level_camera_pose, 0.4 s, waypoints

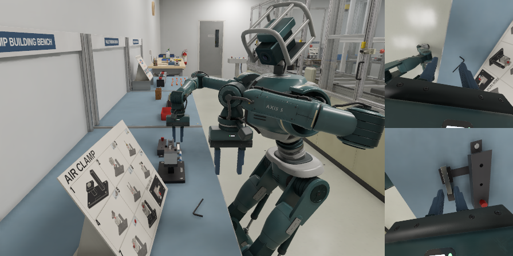R -69 459 1275, -1 100 -1, -100 -1 -6, 24. L 101 337 693, -1 100 0, -100 -1 -5, 50. Base. Camera 517, 0 30 95, 100 0 0
R483615569499600499400499494024 L525584423499600500400499495050 B500500500

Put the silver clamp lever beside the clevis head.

R483623569499600500400499494036
